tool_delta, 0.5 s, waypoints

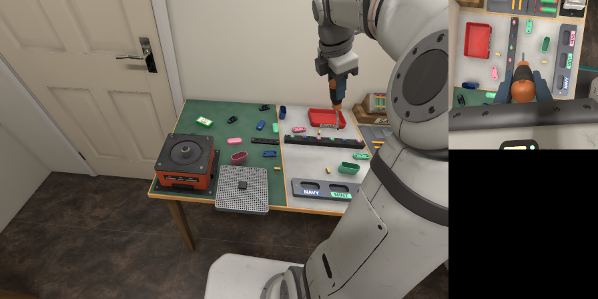R 310 304 492, 41 91 4, 9 0 -100, 31. Base. Head 8 48. Camera 580, 0 74 67, 100 0 0

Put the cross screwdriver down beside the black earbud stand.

R506504603490507521491 B500500500
